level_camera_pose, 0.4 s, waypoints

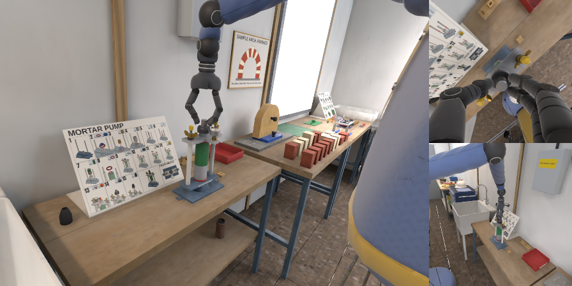R -21 221 907, 2 100 3, 100 -2 3, 29, tips 0 -26 177, 15 25 178, -15 25 178. Base. Camera 528, 3 33 94, 100 -9 0
R495555477502600503600498503029t500500500i500500500m500500500 B500500500

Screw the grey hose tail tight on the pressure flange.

R495555476502600502568497574029t500499500i500501500
